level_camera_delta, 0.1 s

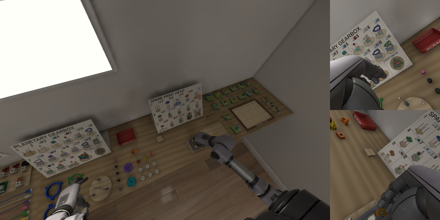R 221 805 227, 0 100 -2, -78 1 63, 10, tips 14 34 124, 21 59 126, 5 58 125, -12 41 58, -27 38 53. L -380 690 -34, 0 100 0, 47 0 -88, 96, tips 15 12 123, 26 -105 124, 5 -106 125, -16 -106 122, -40 -102 103. Base. Head -28 58. Camera 910, 0 85 53, 100 0 0

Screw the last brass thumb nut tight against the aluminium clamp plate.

R498501500502546500490t503513496i499492497m500495498r500500499l500501499 L499500500500500500500 B500500500
